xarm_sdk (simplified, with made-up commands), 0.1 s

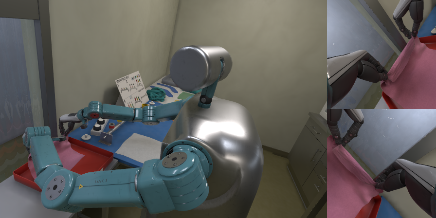R 679 -117 126, 27 5 -96, 95 17 27, 0, tips 14 39 125, 22 50 125, 4 49 127. L 684 55 127, 21 -10 -97, -88 41 -23, 0, tips 14 -39 125, 21 -49 125, 4 -48 125. Base. Camera 47 558 724, 19 -89 -41, -94 -28 17
right.set_servo_cartesian([679.3, -117.1, 125.7, 164.4, 0.1, 100.1])
right.set_gripper_position(0)
right.move_thumb(13.8, 39.0, 125.3)
right.move_index(21.8, 50.2, 125.4)
right.move_middle(4.3, 49.3, 126.8)
left.set_servo_cartesian([683.8, 54.9, 126.9, -166.6, -0.3, -114.9])
left.set_gripper_position(0)
left.move_thumb(14.2, -38.9, 125.2)
left.move_index(21.4, -48.6, 125.1)
left.move_middle(4.1, -48.3, 125.1)
base.move(0.0, 0.0, 0.0)

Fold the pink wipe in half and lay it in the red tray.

right.set_servo_cartesian([685.9, -118.5, 127.7, 164.4, 0.1, 97.6])
right.move_thumb(19.7, 75.1, 107.6)
right.move_index(18.6, 29.5, 114.7)
right.move_middle(4.7, 36.0, 119.0)
left.set_servo_cartesian([691.1, 55.8, 126.9, -165.5, 0.0, -115.9])
left.move_thumb(19.1, -73.9, 107.6)
left.move_index(18.1, -26.1, 113.6)
left.move_middle(5.0, -37.7, 118.9)
base.move(-0.1, -0.2, 0.0)
